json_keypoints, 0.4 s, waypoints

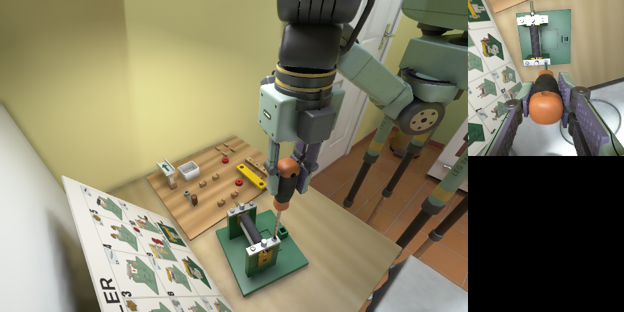R 747 199 286, 0 1 -100, -100 -5 0, 31. Base. Camera 895 415 532, -22 -75 -62, -96 30 -1
{"arm": {"points": [747.2, 198.6, 406.3, 772.8, 200.6, 286.4, 721.9, 198.2, 286.3]}, "base": [0.0, 0.0, 0.000]}

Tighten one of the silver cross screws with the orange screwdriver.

{"arm": {"points": [746.3, 202.0, 412.3, 755.5, 205.5, 292.3, 736.7, 198.3, 292.3]}, "base": [0.0, -0.2, 0.000]}
